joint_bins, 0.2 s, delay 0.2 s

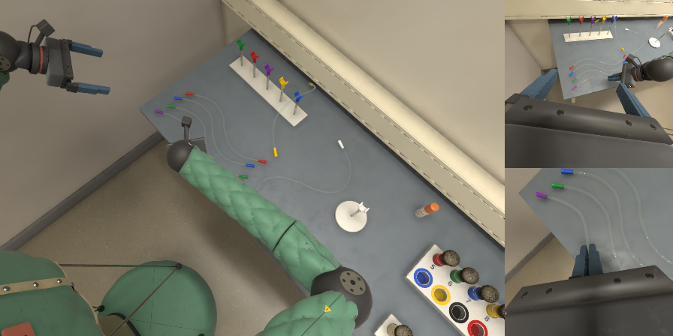R joints 60 12 -102 103 31 -55 48, 564 279 56, 29 49 -83, 86 -51 0, 4. L joints -29 36 37 141 -114 70 -14, 483 471 314, 71 -32 -63, -42 -91 -1, 110. Torso joints 794. Camera 423 -176 1006, 23 25 -94, 74 -67 0

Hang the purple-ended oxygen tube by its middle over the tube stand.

137 131 137 142 135 110 139 0 128 128 128 128 128 128 128 255 128
